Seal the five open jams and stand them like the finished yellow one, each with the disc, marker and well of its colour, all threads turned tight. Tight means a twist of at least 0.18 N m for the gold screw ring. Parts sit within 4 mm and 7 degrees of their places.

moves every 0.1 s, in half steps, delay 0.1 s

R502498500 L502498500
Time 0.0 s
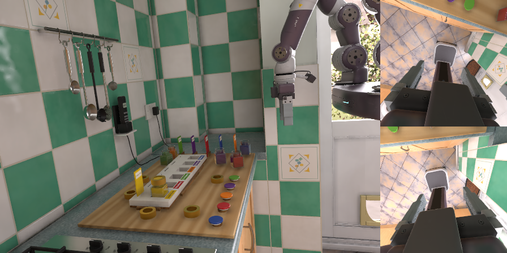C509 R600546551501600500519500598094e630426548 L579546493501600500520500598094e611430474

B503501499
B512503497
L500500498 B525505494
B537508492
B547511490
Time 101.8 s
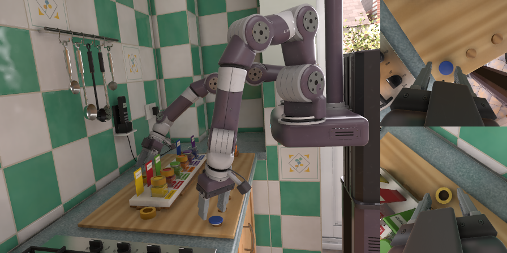C509 R439592544451581468446501584066e528510557 L508596441483595526584500554057e541476438

hold
hold
R504498499
hold
R502500499
R503512495
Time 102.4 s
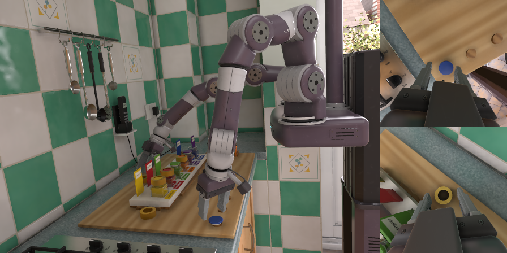C509 R440593544451581468446500584066e528512557 L508596441483595526584500554057e541476438

R503524491
R502534493
R501536497
R504528501
R504510501500500500460
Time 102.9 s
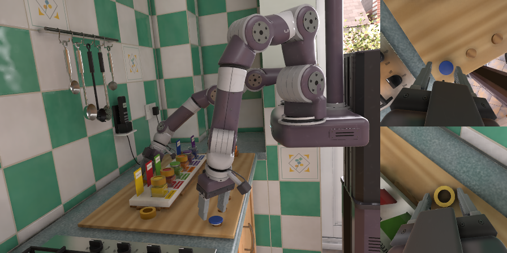C509 R439602542451581468446500584066e528521556 L507596441483595526584500554057e541476438

R503500501500500500460
R503498501500500500460
R504498501500500500490
R504496501500500500490
R503490501500500500490
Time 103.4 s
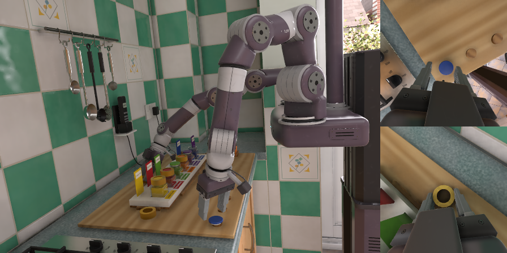C509 R439602542451581468446501584051e528522556 L508596441483595526584500554057e541476438

R503478501
R509452503500498500500
R520426508500496500500
R540410520500490500500
R563408532501484497500
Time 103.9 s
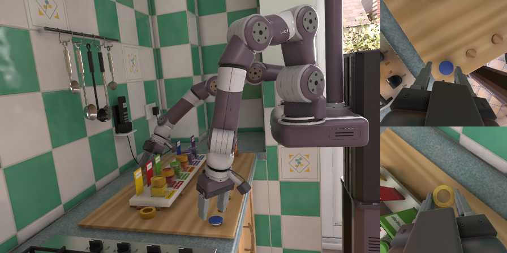C509 R443588544451581467443500582051e530504558 L507596441483595526584500554057e541476438

R587422545501478497500
R604442552501474497500
R611468556501472497500
R614488559501470496500
R614498557499470498500
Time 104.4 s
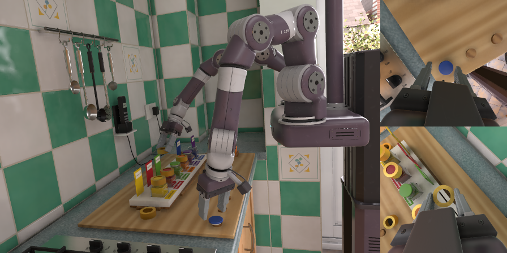C509 R469575558461582458426499567051e542483568 L508596441483595526584500554057e541476438

R606500553497472499500
R588502543497476499500
R568504532498482501500
R542508520500490500500
R522510510500494500500
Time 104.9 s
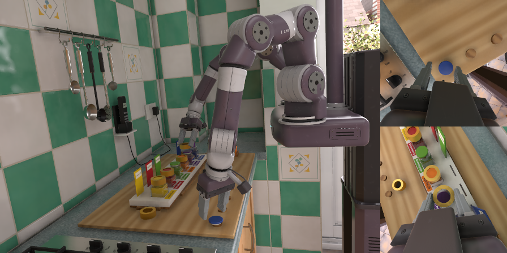C509 R488576568468581450415499553051e549479576 L508596441483595526584500554057e541476438

R509506503
hold
R503500501
hold
R502498499
R499502496
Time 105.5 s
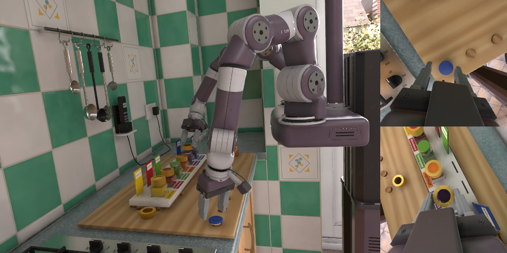C509 R490577569469581450414500551051e550480578 L508596441483595526584500554057e541476438

R496506495499500498500
R497508497
R499508498
R502512499
R504512499
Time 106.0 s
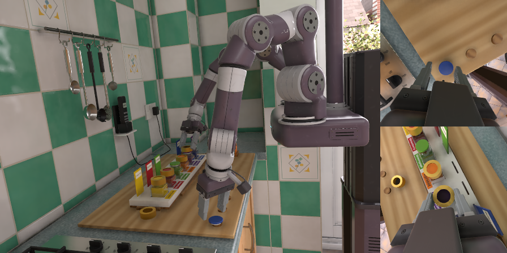C509 R489580568470581449414501551051e548482577 L508596441483595526584500554057e541476438

R504512501
R503510501
R500508500
R502504499
R502502499
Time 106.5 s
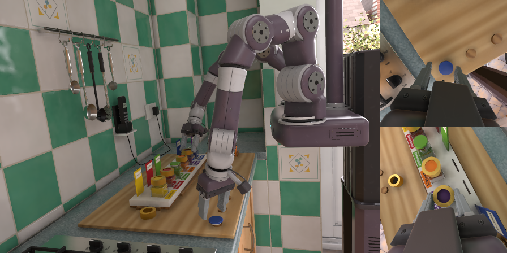C509 R489583568470581449414501551051e548484578 L508596441483595526584500554057e541476438

hold
hold
R502502499500500500513
hold
hold
hold
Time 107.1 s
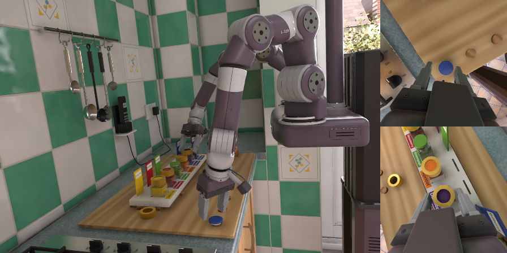C509 R489583568470581449414501551064e548485578 L508596441483595526584500554057e540476438

R502496499504490499500
R502496499509470495500
R502498499515452493500
R502502499521440493500e466512486
R502502499526434496500
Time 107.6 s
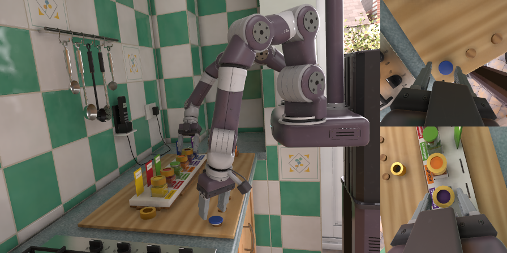C509 R489583568486586450404501528064e544487577 L508596441483595526584500554057e541476438

R502502499527432499500
R504502499526430502500
R504500499525432506500
R504500499526432508500
R503500501525432511500
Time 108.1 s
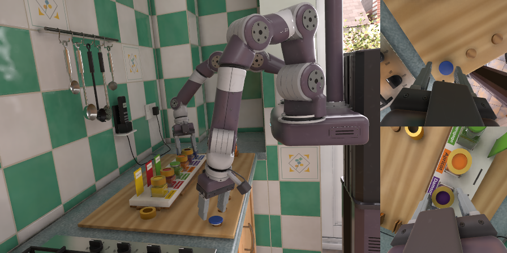C509 R489584568511596476409500458064e535485568 L508596441483595526584500554057e540476438

R503500501522432516500
R503500501521432518500
R501500502517438520500
R500500500514446516500
R501500502508462512460
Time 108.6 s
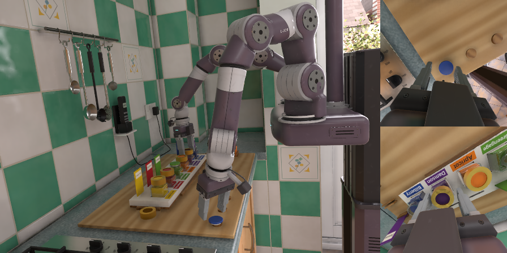C509 R489585568503600498449500414064e536479561 L508596441483595526584500554057e540476438

R503500501504482507460
R503498501501496502460
R502498499500502500490
R503498501500520500490
R503500501500552500490
